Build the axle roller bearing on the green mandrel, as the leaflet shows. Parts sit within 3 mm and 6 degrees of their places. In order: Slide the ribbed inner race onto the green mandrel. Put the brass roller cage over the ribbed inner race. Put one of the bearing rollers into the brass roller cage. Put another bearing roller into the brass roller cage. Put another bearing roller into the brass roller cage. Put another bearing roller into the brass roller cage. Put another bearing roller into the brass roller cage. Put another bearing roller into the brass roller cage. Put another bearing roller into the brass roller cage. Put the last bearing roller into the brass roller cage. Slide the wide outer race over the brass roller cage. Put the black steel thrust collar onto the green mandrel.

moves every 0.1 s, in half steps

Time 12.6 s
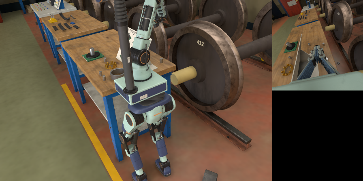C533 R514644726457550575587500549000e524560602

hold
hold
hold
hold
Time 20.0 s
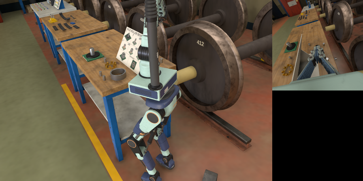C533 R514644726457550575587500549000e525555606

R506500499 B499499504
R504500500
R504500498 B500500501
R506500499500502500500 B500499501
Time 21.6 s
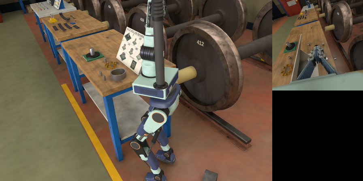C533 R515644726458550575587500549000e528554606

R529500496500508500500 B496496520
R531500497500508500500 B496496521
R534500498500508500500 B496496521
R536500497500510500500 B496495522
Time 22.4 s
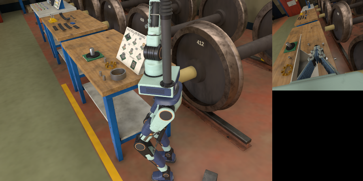C533 R515644726458550576587500549000e529553606

R535500495500510500500 B496495524
R536500497500510500500 B495495524
R538500496500510500500 B495495524
R536500497500508500500 B495495523
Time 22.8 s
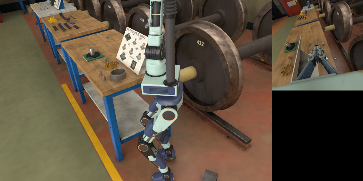C533 R515644726458550576587500549000e530553606

R533500496500508500500 B496495523
R534500498500510500500 B496495523
R534500498500510500500 B496495523
R534500498500508500500 B496496522
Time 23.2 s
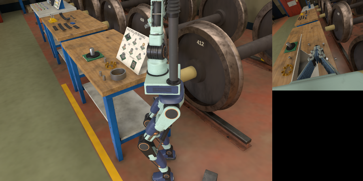C533 R514644726457550575587500549000e531553606

R531500497500508500500 B496496520
R529500496500508500500 B496496520
R530500497499508498500 B496496519
R528500498499508498500 B496496518
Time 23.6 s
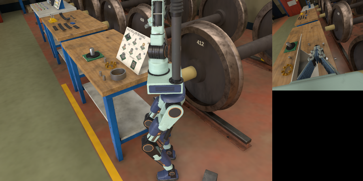C533 R514644726458550575587500549000e532552606

R523500498500506500500 B497496517
R523500498500506500500 B497497516
R522502499500506500500 B497497514
R519500498500506500500 B497497512
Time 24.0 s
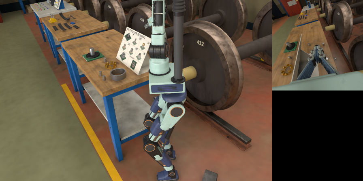C533 R514644726457550575587500549000e532552606

R517500499 B498498511
R514500498500504500500 B499498510
R513500499500504500500 B499498508
R509500500 B499498506
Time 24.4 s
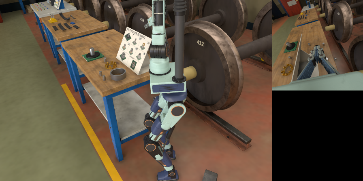C533 R514644726457550575587500549000e532552607

R506500499500502500500 B499499505
R504500498
R502500499 B499500501
R504500500 B499500501
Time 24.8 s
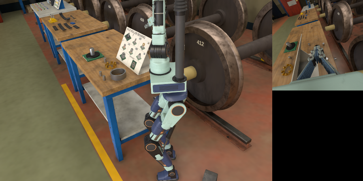C533 R514644726457550575587500549000e533552606

R506500499500502500500 B499500502
R506500499 B499500504
R507500501500502500500 B499499506
R510500502500502500500 B498499507
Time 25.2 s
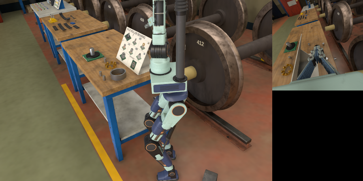C533 R514644726458550575587500549000e533552606

R512500501500504500500 B498499508
R515500500500504500500 B497499510
R516500501500504500500 B497499512
R519500502500506500500 B496499514
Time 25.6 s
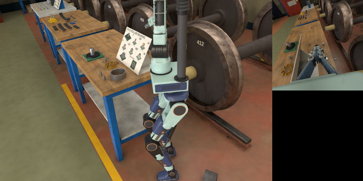C533 R515644726457550575587500549000e534552607

R521500502500506500500 B496499515
R521498502500506500500 B496499516
R524500504500508500500 B496499517
R526500504500508500500 B495498518
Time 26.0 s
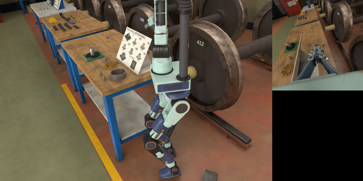C533 R514644726458550575587500549000e535552606

R529500502500508500500 B495498520
R529500502500508500500 B494498521
R529500502500508500500 B494499521
R529500502500510500500 B494498521
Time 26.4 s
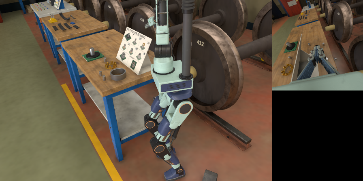C533 R514644726457550575587500549000e537551606

R531500501500510500500 B494498522
R532502503500510500500 B494498524
R532500503500510500500 B494498524
R531500501500508500500 B494498524
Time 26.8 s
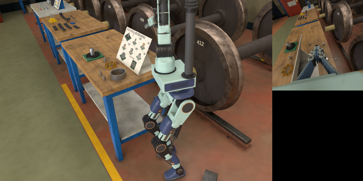C533 R514644726458550576587500549000e538551606

R532500503500510500500 B493498524
R535500504500510500500 B493498525
R534500502500510500500 B493498524
R532500503500510500500 B494498524
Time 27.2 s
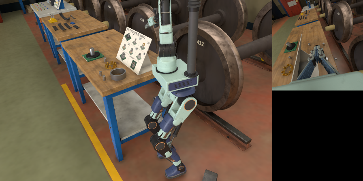C533 R514644726457550575587500549000e540551606

R532500503500510500500 B494498524
R532500503499508498500 B494498523
R532500503500508500500 B494498522
R529500502500510500500 B494498522
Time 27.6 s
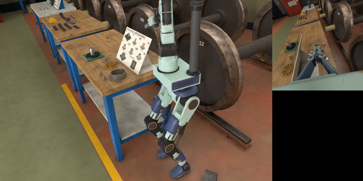C533 R514644726457550575587500550000e542551606

R528500503500510500500 B494498521
R528500503500508500500 B495498520
R528500503500508500500 B495498519
R523500503500506500500 B495499518
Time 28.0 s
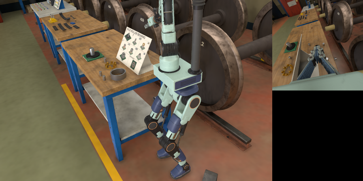C533 R514644726457550575587500549000e543551606

R522500501500506500500 B495499517
R522500501500506500500 B496499516
R521500502500506500500 B496498515
R519500502500506500500 B496499513
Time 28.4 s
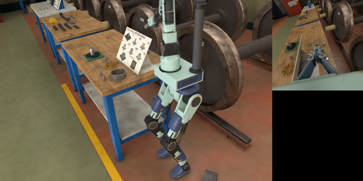C533 R514644726457550575587500550000e545551607

R516500501500506500500 B497499512
R513500500 B497499510
R512500501499504498500 B498499509
R510500502 B498500507
